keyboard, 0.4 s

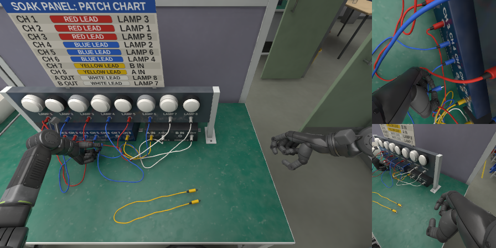R 280 457 278, -46 86 -20, -31 6 95, 13, tips 17 27 106, 17 67 108, 6 44 74, -10 40 66, -21 39 59. L -368 630 436, 81 43 39, 48 -88 -2, 0, tips 17 -36 106, 19 -57 108, 7 -45 63, -10 -43 56, -22 -42 51. Base. Head 0 47. Camera 1485, 0 73 68, 100 0 0

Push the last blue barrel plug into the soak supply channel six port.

R> x1 L> a1 f14 w15 q1 l1 thumb 0 1 1 index -1 -1 1
